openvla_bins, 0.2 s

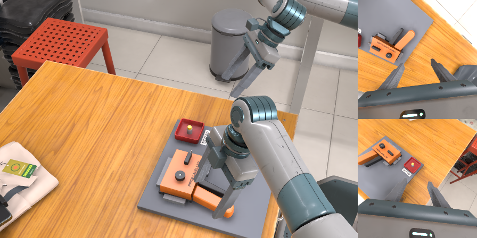R 152 -101 1266, -52 68 52, -23 -70 68, 70. L 68 173 988, -28 70 66, 38 71 -59, 90. Camera 1006, -2 -69 -72

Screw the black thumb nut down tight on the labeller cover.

done
